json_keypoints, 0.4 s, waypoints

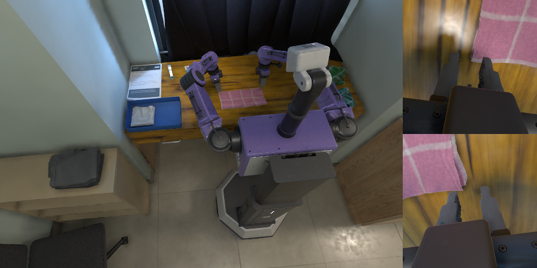R 590 -89 36, -19 -3 -98, 98 0 -19, 30. L 586 182 37, -18 -24 -95, -98 0 19, 30. Base. Camera -342 318 1179, 47 0 -88, -8 -100 -4
{"right": {"points": [612.1, -85.3, 153.4, 565.2, -89.4, 40.3, 613.8, -89.6, 31.0]}, "left": {"points": [607.4, 211.4, 151.9, 561.4, 182.3, 42.1, 610.1, 182.4, 32.8]}, "base": [0.0, 0.0, 0.000]}

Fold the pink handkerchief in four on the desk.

{"right": {"points": [585.0, -108.7, 193.2, 532.2, -105.3, 74.6, 630.8, -118.9, 72.1]}, "left": {"points": [584.0, 216.1, 186.2, 551.1, 185.3, 70.8, 612.4, 191.0, 68.2]}, "base": [0.2, 0.0, 0.000]}
